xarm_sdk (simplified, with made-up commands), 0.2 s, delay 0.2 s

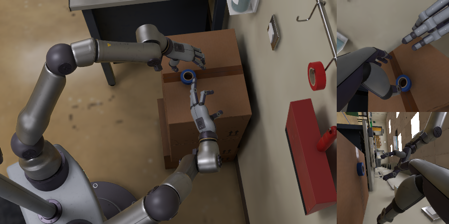R 668 65 952, 76 51 -40, -27 81 51, 106, tips 17 -13 136, 30 134 128, 6 150 128, -14 75 133. L 646 227 956, 0 0 -100, -95 32 0, 88, tips 16 -25 137, 30 -128 131, 5 -130 136, -19 -129 130. Camera 282 -422 2342, 15 34 -93, 89 -46 -2
right.set_servo_cartesian([668.2, 65.2, 952.5, 128.2, 49.1, 154.5])
right.set_gripper_position(850)
right.move_thumb(16.5, -12.5, 135.5)
right.move_index(30.4, 133.6, 128.4)
right.move_middle(5.5, 150.3, 127.8)
right.move_ring(-13.9, 74.8, 133.4)
left.set_servo_cartesian([645.7, 226.5, 956.2, -180.0, 0.1, -108.7])
left.set_gripper_position(708)
left.move_thumb(16.3, -24.8, 136.9)
left.move_index(29.8, -128.3, 131.2)
left.move_middle(5.5, -130.3, 135.7)
left.move_ring(-18.9, -128.8, 129.9)

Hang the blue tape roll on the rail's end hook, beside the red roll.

right.set_servo_cartesian([666.0, 60.1, 953.6, 128.5, 48.8, 154.8])
right.move_thumb(16.4, -12.1, 135.7)
right.move_index(30.3, 134.5, 127.8)
right.move_middle(5.5, 151.0, 127.4)
right.move_ring(-14.0, 74.6, 133.4)
left.set_servo_cartesian([646.2, 239.5, 908.1, -180.0, 0.2, -111.8])
left.set_gripper_position(711)
left.move_thumb(16.1, -24.5, 136.9)
left.move_index(30.1, -128.3, 131.1)
left.move_middle(5.5, -130.3, 135.3)
left.move_ring(-18.6, -129.0, 129.8)
